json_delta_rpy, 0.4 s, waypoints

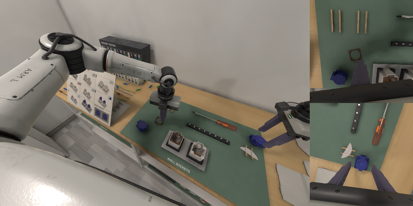R 501 -397 86, 0 0 -100, 100 -8 0, 72. L 460 80 76, -1 0 -100, -2 -100 0, 0. Base. Camera 145 24 545, 64 21 -74, 31 -95 0

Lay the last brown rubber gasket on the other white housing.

{"right": {"position": {"x": 0.1, "y": 0.0, "z": 0.0}}, "left": {"position": {"x": 21.4, "y": 22.1, "z": -23.2}, "rotation": {"roll": 0.1, "pitch": -0.5, "yaw": 2.5}}}
